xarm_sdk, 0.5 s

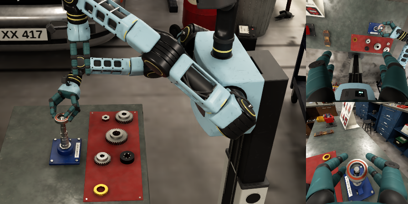R 586 -223 197, 37 78 -50, 90 -43 0, 39, tips 19 -28 131, 19 28 131, -19 33 132, -19 -33 132. L 493 -19 557, 0 0 -100, 0 -100 0, 112, tips 19 66 131, 19 -66 131, -19 -66 131, -19 66 131. Base. Camera 483 1188 1278, -14 -79 -59, -99 16 3
right.set_servo_cartesian([586.2, -223.1, 197.5, -179.8, -60.0, 64.4])
right.set_gripper_position(301)
right.move_thumb(18.6, -27.9, 131.3)
right.move_index(18.6, 27.8, 131.1)
right.move_middle(-18.6, 33.0, 131.6)
right.move_ring(-18.6, -33.2, 131.6)
left.set_servo_cartesian([493.3, -19.3, 557.0, -179.9, 0.1, 0.0])
left.set_gripper_position(850)
left.move_thumb(18.6, 66.1, 131.0)
left.move_index(18.6, -66.1, 131.0)
left.move_middle(-18.6, -66.1, 131.0)
left.move_ring(-18.6, 66.1, 131.0)
base.move(0.0, 0.0, 0.0)

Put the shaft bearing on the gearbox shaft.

right.set_servo_cartesian([586.0, -223.1, 113.2, -179.8, -60.0, 64.4])
right.move_thumb(18.6, -28.2, 131.5)
right.move_index(18.6, 27.8, 131.4)
right.move_middle(-18.6, -9.4, 114.5)
right.move_ring(-18.6, 9.3, 114.6)
left.set_servo_cartesian([493.4, -19.2, 556.9, -180.0, 0.0, 0.0])
